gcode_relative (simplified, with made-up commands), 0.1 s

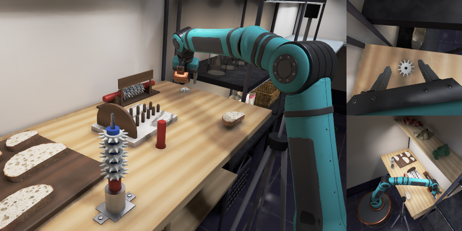R 693 -593 57, 7 -46 -88, -99 -15 0, 72. Base. Camera 287 556 430, 34 -84 -42, -92 -40 6

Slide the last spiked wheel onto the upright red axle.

G91 G1 X-0.1 Y-0.1 Z-3.9
